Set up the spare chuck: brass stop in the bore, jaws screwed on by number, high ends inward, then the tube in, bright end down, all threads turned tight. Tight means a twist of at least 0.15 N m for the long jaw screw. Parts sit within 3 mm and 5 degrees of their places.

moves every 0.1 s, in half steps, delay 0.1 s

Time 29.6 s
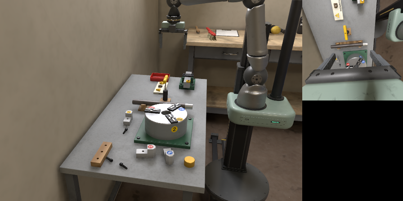C526 R528588577500600500598500480110e617526566

hold
B503500500
B511500500
B521500500
B531500500
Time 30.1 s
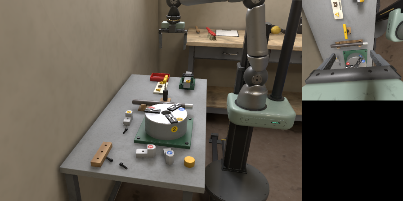C526 R527588573500600500598500480110e616526561

B541500500
B549501500
B555501500
B560500500
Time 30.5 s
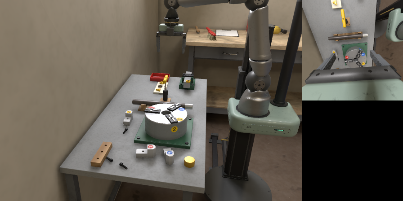C526 R523588552500600500598500480110e612526541

B564500500
B566500499
B565500499
B563501500
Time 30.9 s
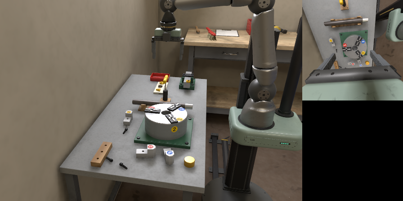C526 R517588524500600500598500479110e606526512

B560501500
B555500500
B548500500
B540500500
